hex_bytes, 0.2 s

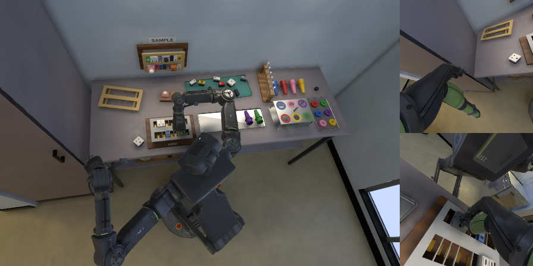R 30 1300 621, -1 100 1, 16 1 -99, 0, tips 15 41 124, 24 49 125, 6 50 125, -10 41 59, -21 40 54. L -318 1072 301, 0 100 0, 63 0 -77, 96, tips 15 12 123, 21 -106 124, 4 -106 125, -13 -107 122, -28 -104 102. Base. Camera 1377, 10 90 42, 99 -11 0

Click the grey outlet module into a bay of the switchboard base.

8038047FE800800800FFF80681E7F17F37EC7F58007F77F48008008008008008008008077FE800800800000800800800800800800800800800800800800800800800800800800
